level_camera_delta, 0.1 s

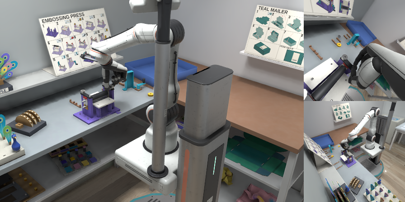R -197 755 1609, 0 100 0, 44 0 90, 6, tips 24 45 155, 26 83 156, 9 61 99, -14 57 88, -30 56 79. Base. Camera 889, 1 46 89, 100 -2 0

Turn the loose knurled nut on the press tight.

R500500500500528500494t502518492i503483492m500500496r499500496l500501497 B500500500
